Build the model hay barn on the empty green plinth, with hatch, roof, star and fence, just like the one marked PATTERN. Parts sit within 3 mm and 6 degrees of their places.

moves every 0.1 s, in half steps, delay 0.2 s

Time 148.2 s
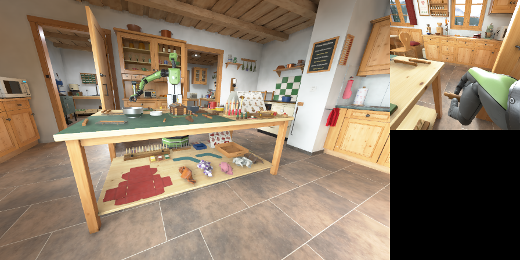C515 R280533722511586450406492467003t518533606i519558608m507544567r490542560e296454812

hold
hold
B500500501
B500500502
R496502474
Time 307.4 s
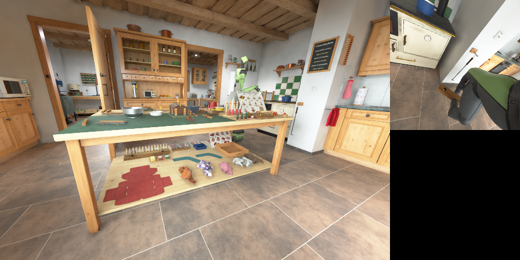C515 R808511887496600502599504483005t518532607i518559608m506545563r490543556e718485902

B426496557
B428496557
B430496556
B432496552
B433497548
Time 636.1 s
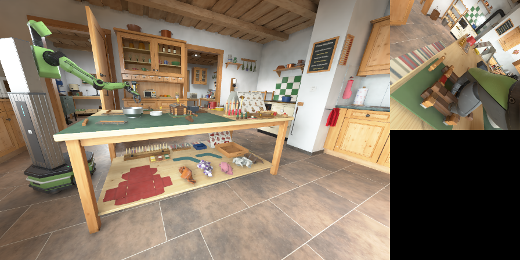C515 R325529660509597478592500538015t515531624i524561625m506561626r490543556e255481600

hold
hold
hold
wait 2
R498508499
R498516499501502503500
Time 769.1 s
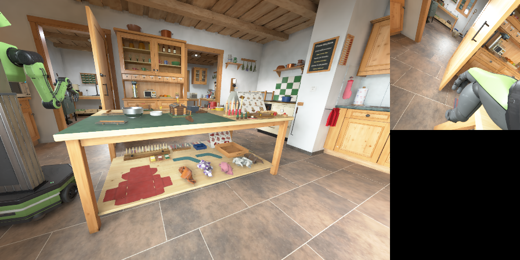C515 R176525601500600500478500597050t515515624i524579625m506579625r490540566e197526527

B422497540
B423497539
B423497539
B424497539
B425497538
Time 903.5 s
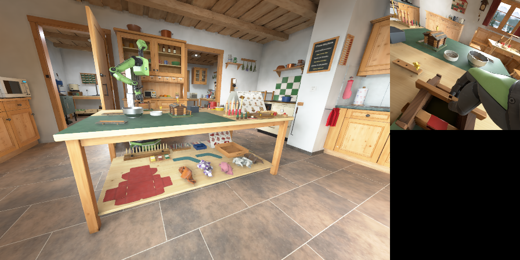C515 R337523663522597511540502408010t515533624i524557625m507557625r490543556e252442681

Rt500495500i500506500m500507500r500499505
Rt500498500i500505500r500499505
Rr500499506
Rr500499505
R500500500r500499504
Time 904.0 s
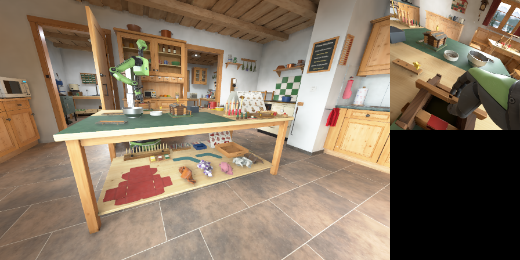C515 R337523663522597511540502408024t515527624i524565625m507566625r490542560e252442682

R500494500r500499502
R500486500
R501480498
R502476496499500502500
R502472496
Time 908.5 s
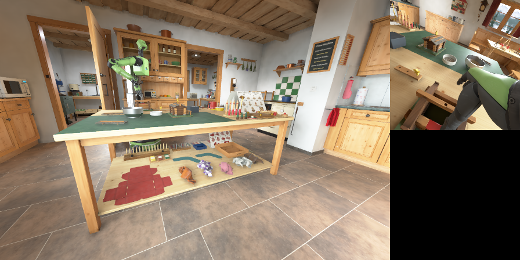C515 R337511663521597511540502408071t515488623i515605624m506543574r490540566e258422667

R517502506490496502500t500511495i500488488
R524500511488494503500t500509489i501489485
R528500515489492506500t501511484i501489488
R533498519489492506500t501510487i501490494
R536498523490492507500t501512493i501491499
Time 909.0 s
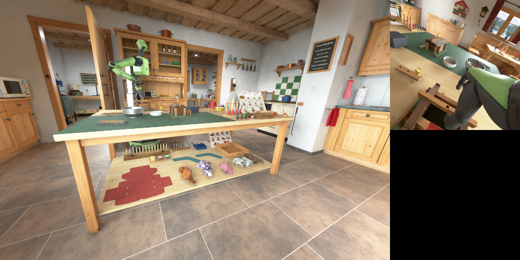C515 R340510664518598505542497409039t515508619i516580613m506543574r490540566e256430672

R538498528492490507500t501510498i501495500
R538498532494490508500t500504499i500497500
R541496536496488509500
R544494539496486509500t500499500i500499500
R548492545498484510500t500502500i500499500
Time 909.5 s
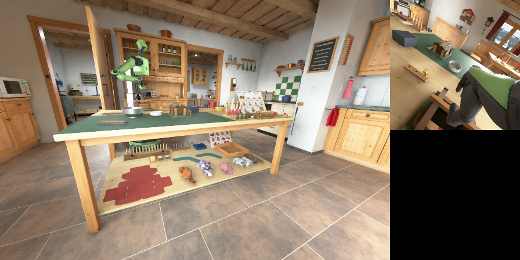C515 R348508670512599499550493414017t517524607i517569608m506543574r490540566e257450684

R550488549500484509500
R553484552501482507500t500502499i500497499m500500499
R554482555501478507500t501502500i500499500m500501500
R555478558501476507500t500502499i500497499m500500499
R556472560502474505500t500501500i500501500m500500501
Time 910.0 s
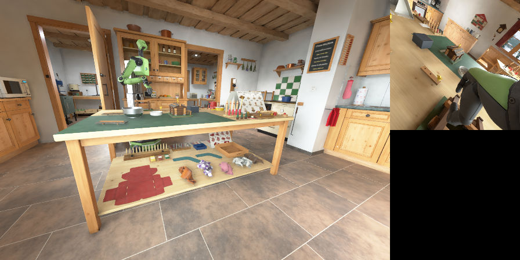C515 R360504681504600498562496422015t517525606i517567608m506543574r490540566e269467699

R557468563502472505500
R558464566503470503500
R559458568503468503500
R557454567502466501500
R555450568502466501500
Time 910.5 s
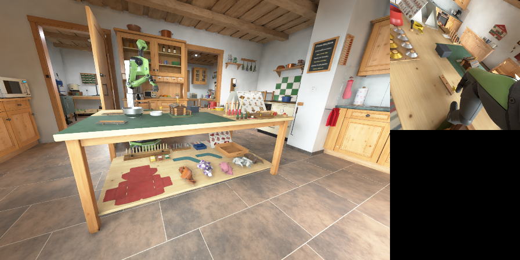C515 R374496697499600500579501439014t517527606i517567607m506543574r490540566e287478714

R549448566501466498500
R543452556499468497500
R534458546499472497500
R525470533501480498500
R514482522501488498500
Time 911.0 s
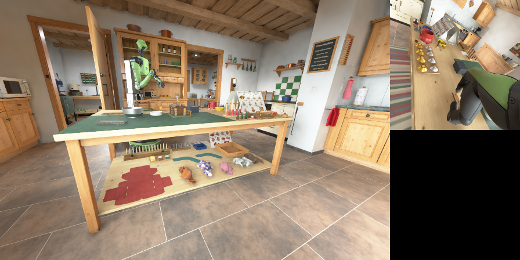C515 R388481715499600500595500468014t517527606i517567607m506543575r490540566e311480732

R508494510
hold
hold
hold
B500500503
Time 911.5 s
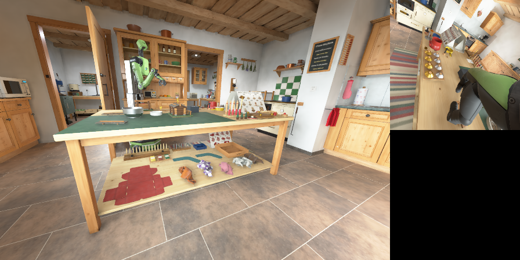C515 R390477719501600500597499475014t517527606i517567607m506543575r490540566e315480735

B500500511
B500500524
B500500537
B500500549
R501502503500498500500 B500500559
B500500567
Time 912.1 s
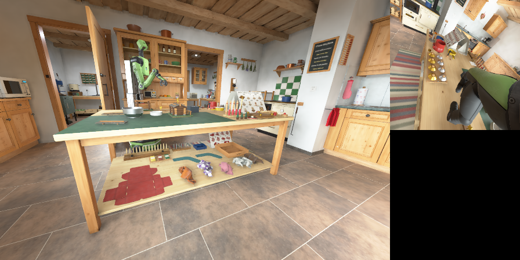C515 R394477725501600500598499481014t517527606i517567607m506543575r490540566e318480736

B500500573
B500500577
B500500580
B500500580
B500500577
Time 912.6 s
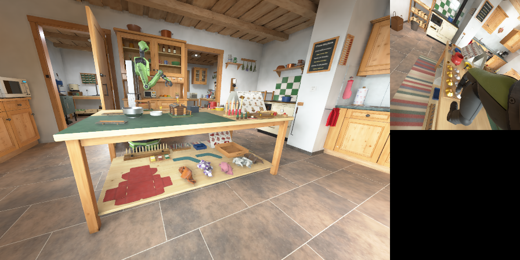C515 R406477764500600498600500509014t517527606i517567607m506543575r490540566e331480748

B500500572
B500500566
B500500558
B500500548
R519502443 B500500536
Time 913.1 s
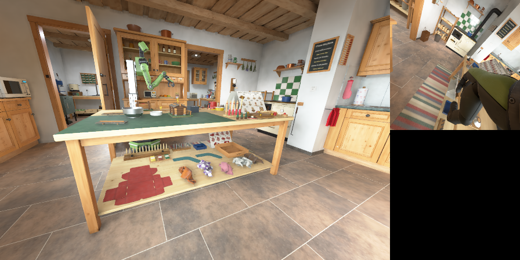C515 R408478791501600500595500532014t517527606i517567607m506543575r490540566e337480758

B500500523
B500500510
R522502455502500501500
hold
hold
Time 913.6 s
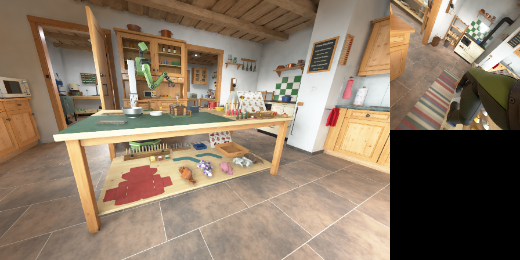C515 R406478805501600499590500543014t517527606i517567607m506543575r490540566e340480763

hold
hold
hold
hold
B502500500
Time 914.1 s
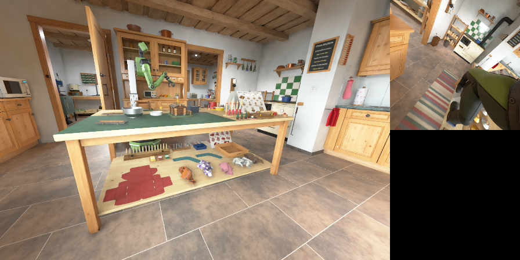C515 R406477805501600500591499542014t517527606i517567607m506543575r490540566e340480763

B505500500
B510500501
B514500501
B519500501
B523500501
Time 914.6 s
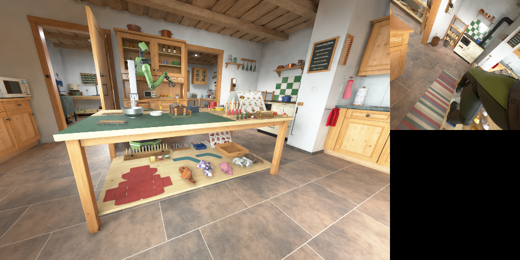C515 R408477805501600500591499542014t517527606i517567607m506543575r490540566e342480764

B527500501
B531500501
B535500501
B539500502
B542500502
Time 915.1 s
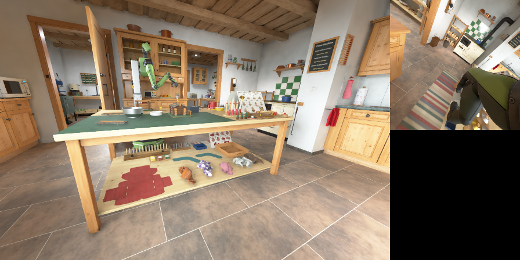C515 R419477811501600500590499543014t517527606i517567607m506543575r490540566e354480770

B546500502
B549500502
B553500502
B556500502
B559500502
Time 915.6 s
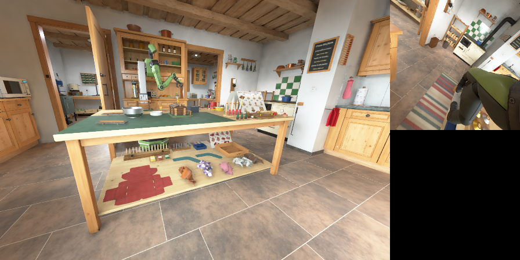C515 R440477822501600500590499543014t517527606i517567607m506543575r490540566e374480780

B562500502
B565500502
B568500503
B569500503
B571500503
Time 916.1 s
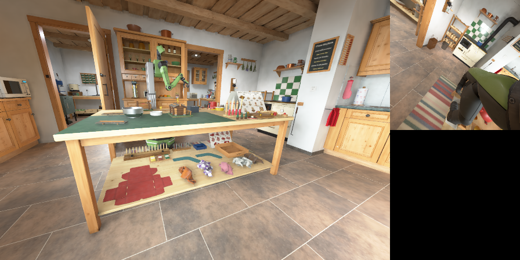C515 R471477838501600500590499544014t517527606i517567607m506543575r490540566e409480797

B573500503
B575500503
B576500503
B576500503
B578500503
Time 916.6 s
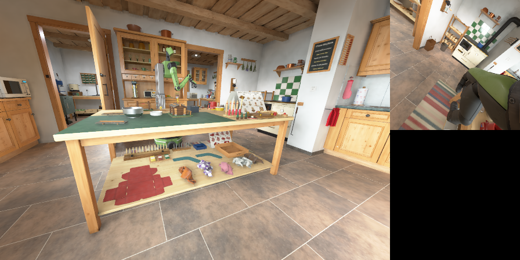C515 R501477855501600500589499545014t517527606i517567607m506543575r490540566e436480811

B578500503
B579501503
B579501504
B579500502
B579500501
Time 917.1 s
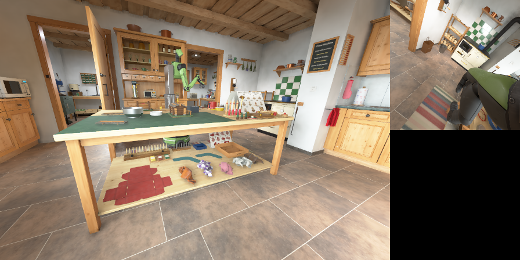C515 R541477877501600500589499546014t517527606i517567607m506543575r490540566e480480835

B578500503
B577501504
B576500503
B575500501
B573500502
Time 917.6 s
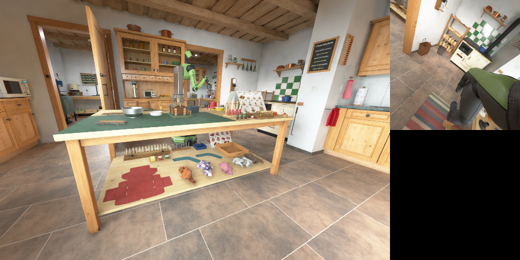C515 R577477897501600500588499547014t517527606i517567607m506543575r490540566e516480854

B571500503
B569500503
B567500503
B565500503
B562500502
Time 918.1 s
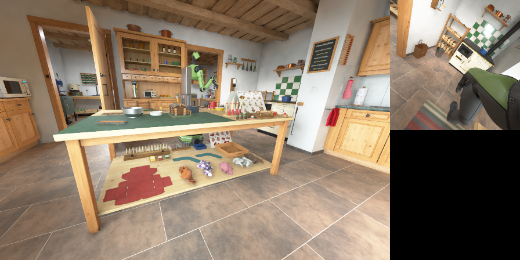C515 R607477914501600499588499547014t517527606i517567607m506543575r490540566e543480869

B559500502
B557500502
B554500502
B550500502
B546500502
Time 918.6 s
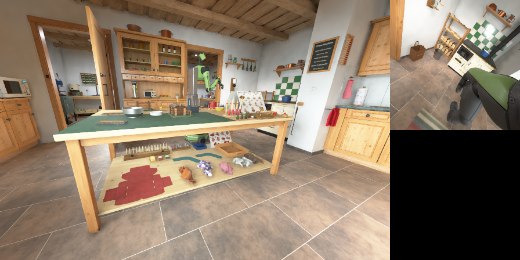C515 R635477931501600499588499548014t517527606i517567607m506543575r490540566e571480885

B543500502
B539500502
B536500501
B531500501
B527500501
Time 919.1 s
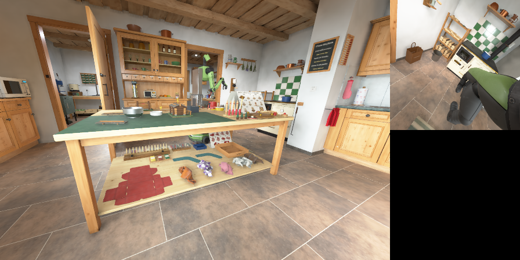C515 R657477944501600499587499549014t517527606i517567607m506543575r490540566e595480899

B523500501
B519500501
B514500501
B510500500
B506500500
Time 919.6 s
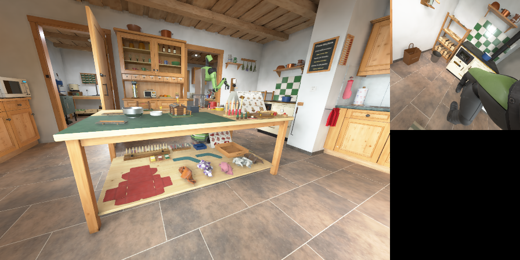C515 R668477951501600499587500549014t517527606i517567607m506543575r490540566e605480905

hold
hold
hold
hold
hold
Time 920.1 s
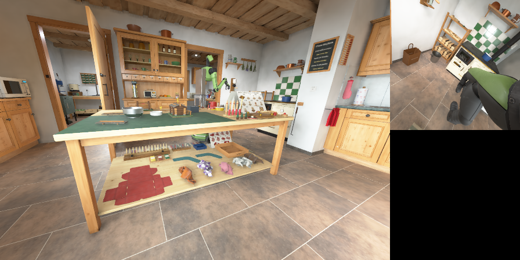C515 R669477952501600500587499549014t517527606i517567607m506543575r490540566e607480905

hold
B502500499
B505500496
B510500493
B515500490
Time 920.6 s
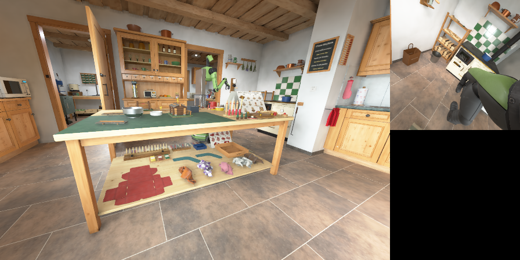C515 R669477952501600500587499549014t517527606i517567607m506543575r490540566e607480905

B519500487
B524500483
B528499480
B533499477
B536499475
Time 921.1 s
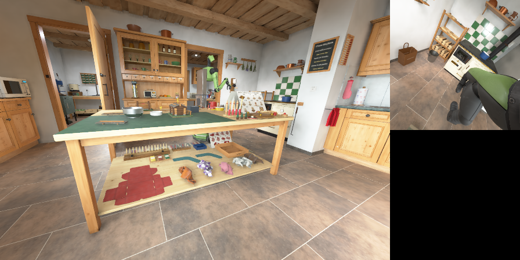C515 R679477951501600500589499545014t517527606i517567607m506543575r490540566e616480908

B541499473
B544499470
B548499467
B552498463
R520504450 B555498460
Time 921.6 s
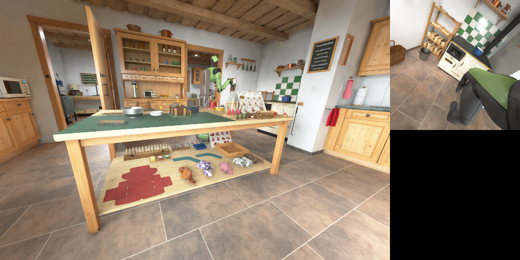C515 R697477948501600499593499537014t517527606i517567607m506543575r490540566e629480911

B559498459
B562498458
B564497455
B566497453
B569497452
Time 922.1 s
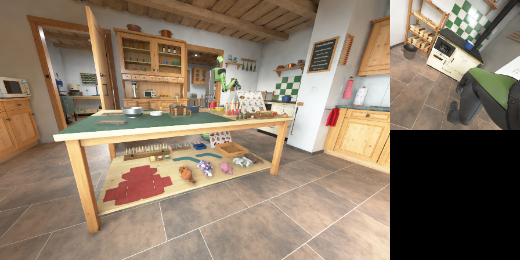C515 R726477940501600499597499523014t517527606i517567607m506543575r490540566e653480913

B571497452
R509502447 B574496449
B575496448
B576496448
B577496447
